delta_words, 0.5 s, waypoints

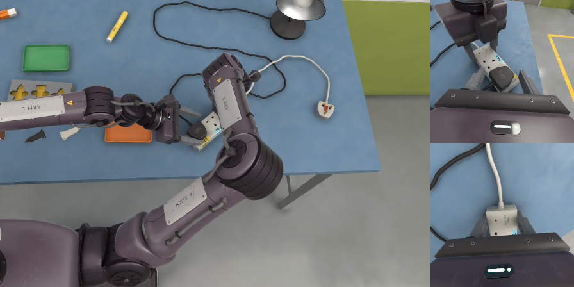R 138 978 465, 1 100 0, 70 0 -72, 57. L 56 937 403, 83 56 5, 6 0 -100, 72. Camera 999, 11 93 36, 99 -11 0

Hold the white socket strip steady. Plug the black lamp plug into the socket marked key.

R right 105 away 30 cw 1 close 10 L left 44 up 70 near 8 tipaway 0
